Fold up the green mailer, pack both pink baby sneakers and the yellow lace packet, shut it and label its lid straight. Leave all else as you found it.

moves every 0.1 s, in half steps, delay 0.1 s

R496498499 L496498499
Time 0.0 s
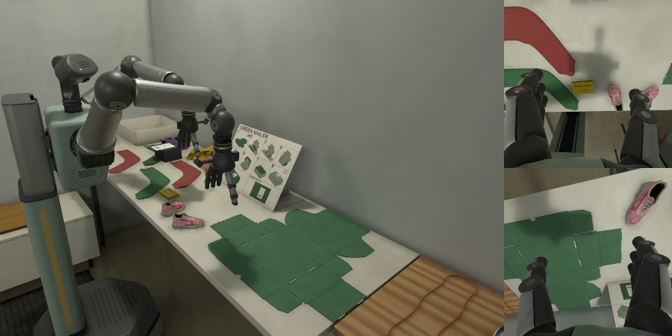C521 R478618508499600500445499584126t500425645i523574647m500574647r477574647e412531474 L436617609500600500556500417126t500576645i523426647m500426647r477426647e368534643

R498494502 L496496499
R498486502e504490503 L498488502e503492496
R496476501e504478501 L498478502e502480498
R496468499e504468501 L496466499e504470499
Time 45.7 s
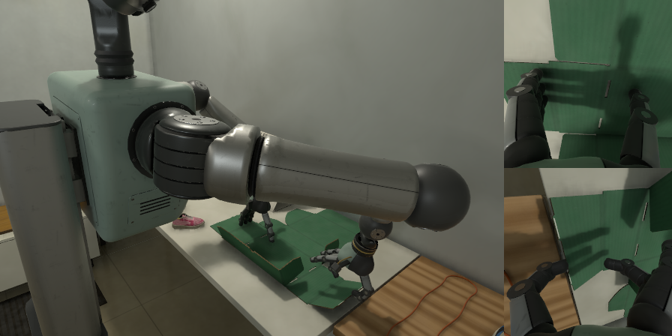C521 R566652442483596522439473575050t500463631i523602629m500530631r477602629e565547362 L510664524500600501564501423126t500575645i523426647m500426646r477426646e454545534

R478484529t500511496 Lr500504502
Rt500511497
R490504513
Rt500505502 Li500504502
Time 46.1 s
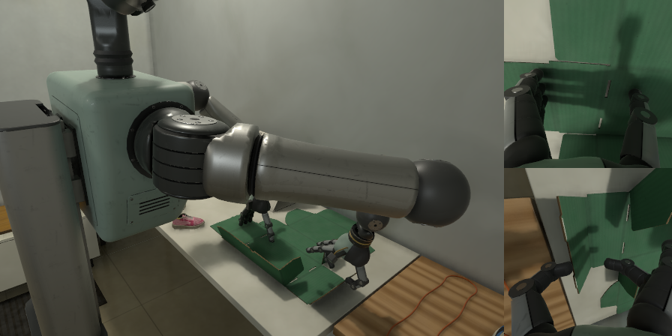C521 R563649444481596523439471574040t500472624i523602629m500530631r477602629e565546363 L510664524500600501564501423126t500575645i523426646m500426647r477426647e454545534

Rt500502504
Rt500500505 Lt500494503
Rt500498506
Rt500496507
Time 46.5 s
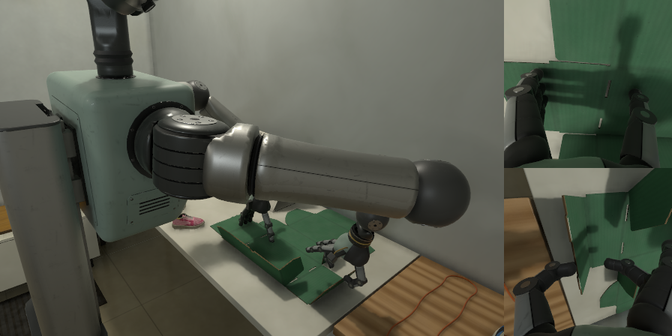C521 R563649444481595523439470574038t500475625i523602629m500530631r477602629e565546363 L510664524500600501564501423126t500575645i523426647m500426647r477426647e454545534

R499504504t500495507
R514502486t500494507e498494486
R528506470e497496475
R531520462t500497502e497502477 Lt500494502r500503502
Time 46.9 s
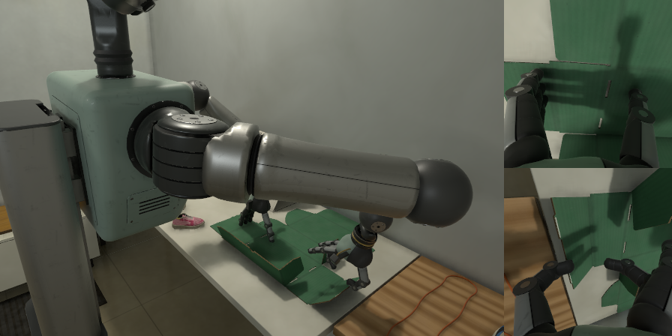C521 R566650441481595523439470573043t500469631i523602629m500530631r477602629e565545361 L510664524500600501564501423126t500575646i523427647m500426647r477427647e454544534

R527536465t500498498 Lm500503502
R522550471t500499497 Li500503502
R517558478 Lr500503501
R505556495
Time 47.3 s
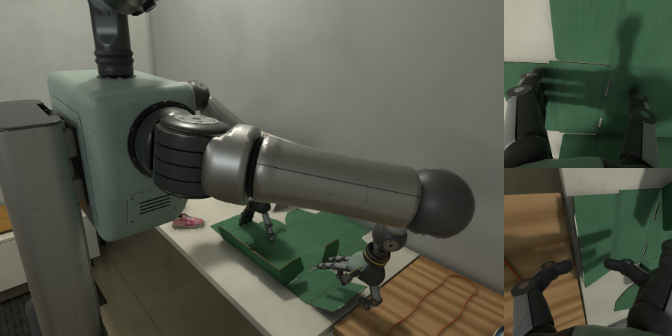C521 R572660434480595524439469573044t500468629i523602629m500530631r477602629e564550359 L510664524500600501564501423126t500575645i523426647m500426647r477426647e454544534

R490546511 Lt500495502m500504501
R474518531 Li500503501
R462494545
R466476544 Lm500503501
